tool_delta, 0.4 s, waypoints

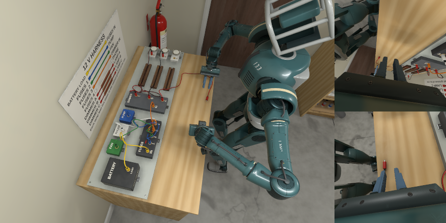R 256 946 776, -13 82 -55, -99 -6 14, 23. L 170 870 449, 8 79 61, -99 0 13, 17. Base. Camera 1019, 1 85 53, 100 -1 0

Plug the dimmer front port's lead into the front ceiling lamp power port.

R479474510499506516500 L500500500 B500500500
